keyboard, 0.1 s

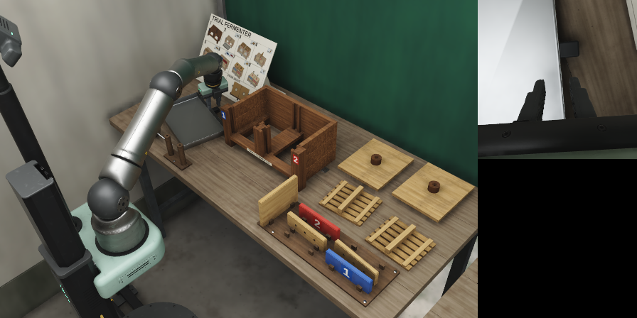R -204 1164 1657, -10 98 19, 90 1 44, 30. Base. Camera 1234, -6 66 75, 100 9 0

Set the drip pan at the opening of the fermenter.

> d1
